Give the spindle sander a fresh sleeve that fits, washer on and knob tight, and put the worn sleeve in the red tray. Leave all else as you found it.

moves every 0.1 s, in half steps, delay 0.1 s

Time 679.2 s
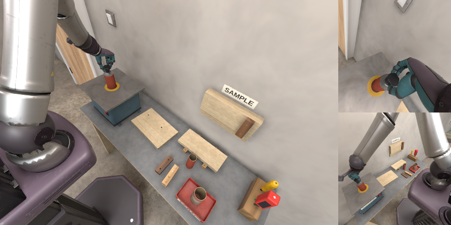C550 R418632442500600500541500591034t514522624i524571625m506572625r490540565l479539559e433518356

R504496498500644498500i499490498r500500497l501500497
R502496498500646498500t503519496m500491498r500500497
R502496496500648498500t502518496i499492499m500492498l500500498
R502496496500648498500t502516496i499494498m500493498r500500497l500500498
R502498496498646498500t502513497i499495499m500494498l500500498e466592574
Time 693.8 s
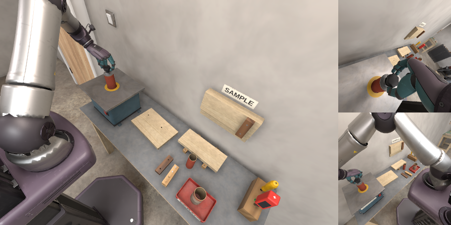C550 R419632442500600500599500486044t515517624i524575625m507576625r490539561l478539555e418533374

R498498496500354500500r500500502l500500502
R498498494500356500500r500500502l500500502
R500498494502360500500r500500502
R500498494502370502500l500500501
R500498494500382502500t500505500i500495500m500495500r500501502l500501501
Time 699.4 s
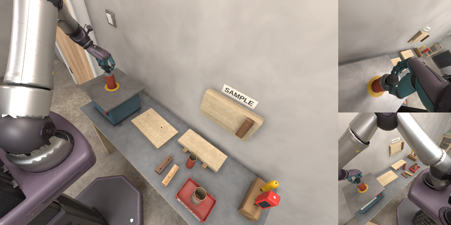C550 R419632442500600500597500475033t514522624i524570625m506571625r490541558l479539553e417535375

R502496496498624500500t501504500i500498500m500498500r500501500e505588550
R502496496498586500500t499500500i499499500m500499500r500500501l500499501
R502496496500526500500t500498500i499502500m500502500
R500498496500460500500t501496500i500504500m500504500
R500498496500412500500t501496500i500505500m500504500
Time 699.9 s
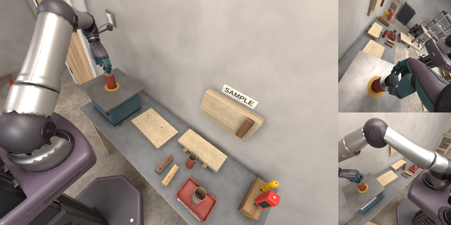C550 R419632442500600499554499416036t513521625i524571625m506572626r490541558l478540552e417549384

R500498496500386500500m500503500
R500498498500376500500r500500502l500500503e495420450
R502498498500374500500t501500500r500500504
R500498498500374500500r500499503l501500502
R500496496500374500500r500500502l501500502
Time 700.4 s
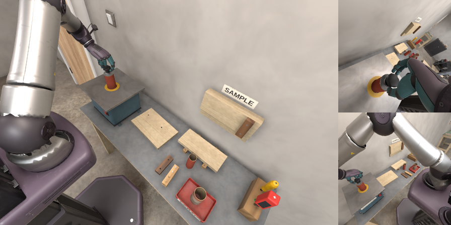C550 R419632442500600500594500466044t514517624i524576625m506576626r490541559l478539554e416535375

R500496496500374500500r500500502
R498496494502376500500r500500502l500500502e536440436
R498498496502376500500r500500502l500500502
R498498496500376500500r500500502
R500498496500378500500r500500502l500500502
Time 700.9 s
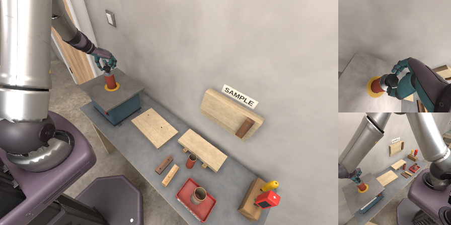C550 R419632443501600500579499561044t515517624i524576625m506576626r490541564l478539558e423521362

R500498494500384502500
R502498496502398502500t500508500i500493500m500492500
R502496498502426502500t500512500i500488500m500487500
R502496500502454502500t500512500i500488500m500487500
Rt500501500i500498500m500498499
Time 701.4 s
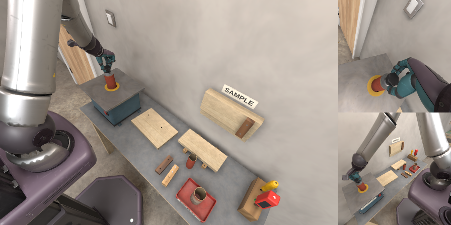C550 R419632442501600500513500599035t515522625i524572626m506572626r490541565l478539559e437518354

Rt501515496i499494498m500493496r500500499l501500499
Rt503527491i498488496m499488494r500500497l501500497
Rt503534488i498483495m499483493
Rt503532488r500500497l501500497
Rt504533488i498482495m500482493r500500497l501501498
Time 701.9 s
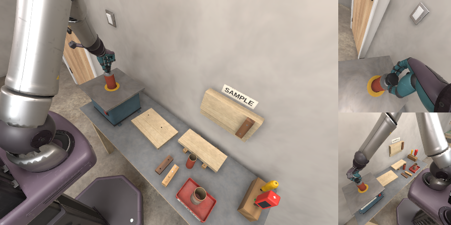C550 R419632442501600500503500600032t514524624i524571626m506570626r490541563l479539557e440519354

R500498498500522500500l501501498
R500498498500554500500i497482495r500500497l500500498
R500498498500586500500e415492521
R500498498502612500500r499501497l500500498
R502498500502630498500
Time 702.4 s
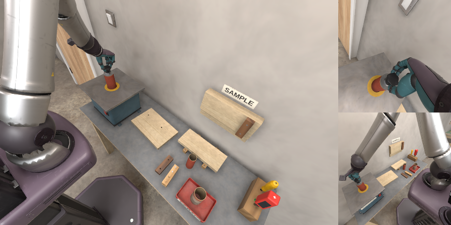C550 R419632442500600500526500596032t514524624i524570626m506570626r491541559l479540554e433518355

R502498500502640498500
R502498498500644498500r500501498l500501499
R502498498500646498500
R502498496500644498500e452576575
R500498496500630498500t507534488i498484495r500501499l500501499
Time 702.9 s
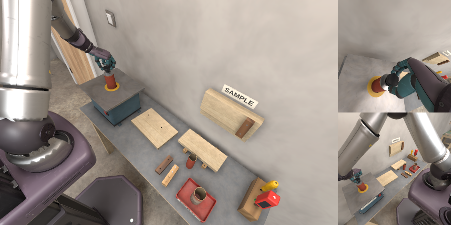C550 R419632442500600500597500523032t513523624i524569626m506570626r490542556l478541552e420525367

R500498496500610500500
R502496496498588500500
R502496496498574500500t511534488
R502496496498566500500
R500496496500564500500
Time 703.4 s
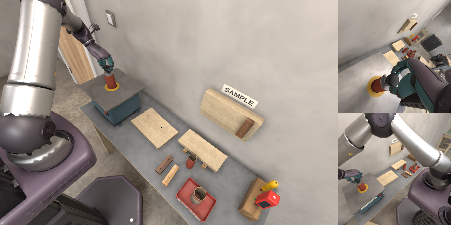C550 R419632443500600499589500454031t510523624i525569625m507570626r490543556l478542551e415538378

R500496496500562500500t513534488
R500498496500562500500e499544524
R500498496500562500500t515535487i496484495
R500496496500562500500
R502498496500556500500e527544520
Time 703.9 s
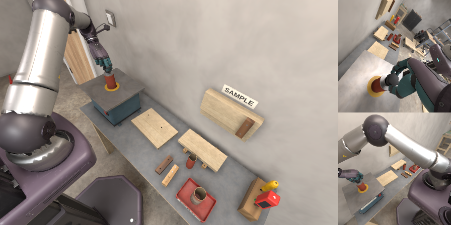C550 R418632442500600499560499420032t512523624i525570625m507570626r490543556l478542551e416547383

R502498496500550500500
R502496496500534500500e531530512
R502496496500520500500
hold
Rt515535487i497483495
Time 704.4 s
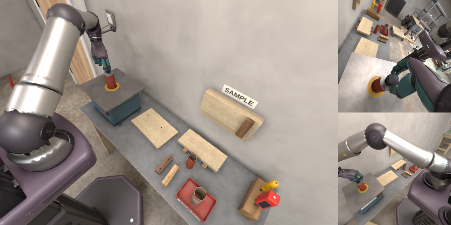C550 R419632442500600499538499408032t511523624i524569625m507570626r490543556l478542551e421553385

hold
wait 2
Rt516535487
hold
hold
Rt510520495i498490498m499489497
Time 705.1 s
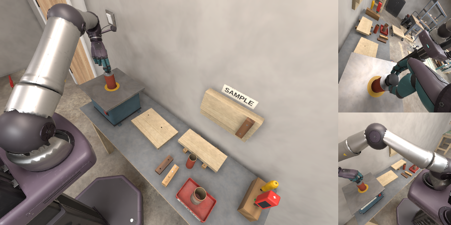C550 R419632442500600499538499407032t512523624i524569625m507570626r490543556l478542551e421553385

Rt501502500i500499500m500499500
Rt500498500i500502500m500502500
Rt500496500i500504500m500504500
R500498496t501491499i500509499m500508499r500499502l500499501
Rt503492499m499508499r500499504l500499504
Rt503496500i499504500m499504499l500499503
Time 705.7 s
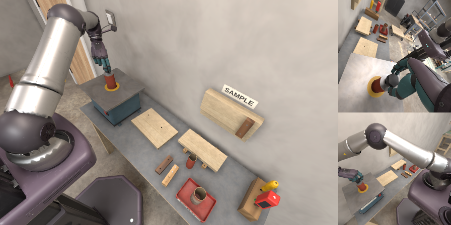C550 R419632442500600499536499407046t512516624i525576625m507577626r490542557l478541551e421553385

R500498496t502500501m499500500r500499506l501499505
R500488496t501491500i499510500m500509500
R500464496t501484500i500517500m500517500r500500504l500500503
R500442494502498498500r500500502l500500502
R499424488504494496500r500500502
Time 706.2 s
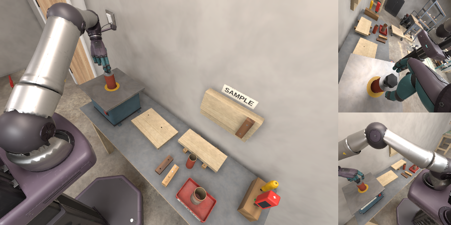C550 R419630442500600499536499407067t515506624i524588626m506588626r490541563l478540557e421552385

R495426476510484491500m500502500
R492438460515472485500r500499501l501500501
R489452447521460479500r500499501
R486462437525454475500l500499501
R486466435527452474500
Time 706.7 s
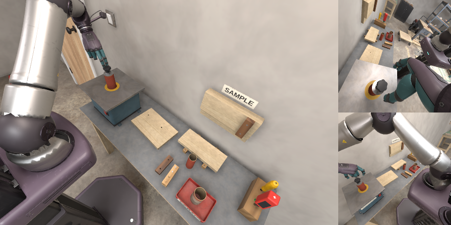C550 R418616436509599509552504415083t515497624i524595625m506596625r490540566l479540559e420537376

R486468435527452474500e471406410
R488468435527452474500
R488468435526452472500
R488468435526452472500
R488470435526452472500
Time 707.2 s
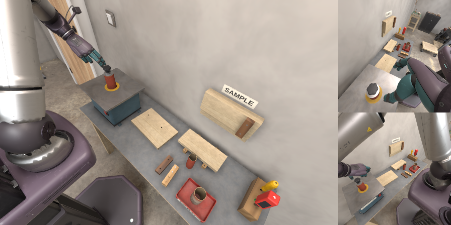C550 R415610426519593531577506436083t515497624i524595625m506596625r490540566l478539560e415517357

R491474440523456477500
R491478450519464481500
R494484464513476487500
R497490480508486492500
hold
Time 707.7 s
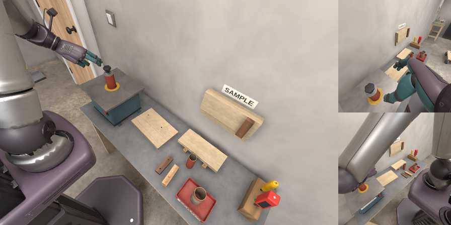C550 R413605416521583551592500462083t515497624i524595625m506596625r490540566l478539560e412507341

hold
hold
hold
hold
hold
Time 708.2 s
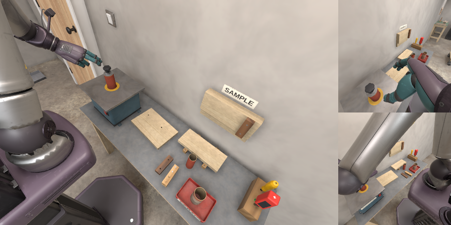C550 R413604415521582553593499464083t515497624i524595625m506596625r490540566l478539560e412507340

R502500498
hold
hold
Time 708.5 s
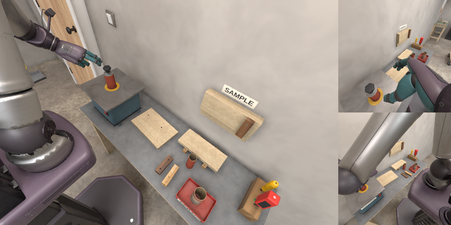C550 R413604415521582553593499464083t515497624i524595625m506596625r490540566l478539560e412507340

hold
hold
R500500496
done
